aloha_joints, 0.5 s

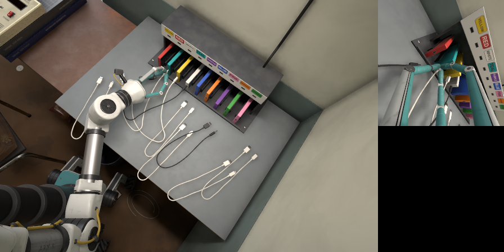R joints -6 11 -19 97 -50 -44 126, 611 -279 49, 86 -32 -39, -10 -87 49, 2, tips 0 -7 199, 5 2 198, -8 4 198. Torso joints 465. Base. Camera 180 -464 841, 32 3 -95, 33 -94 8
[-0.099, 0.198, -0.329, 1.689, -0.879, -0.768, 2.203, 0.01, 0.000, -0.007, 0.199, 0.005, 0.002, 0.198, -0.008, 0.004, 0.198, 0.465, 0.000, 0.000, 0.000]

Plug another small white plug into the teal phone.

[-0.053, 0.212, -0.342, 1.710, -0.741, -0.841, 2.093, 0.03, -0.001, 0.008, 0.193, -0.004, -0.004, 0.194, 0.009, -0.011, 0.189, 0.465, 0.000, 0.000, 0.000]
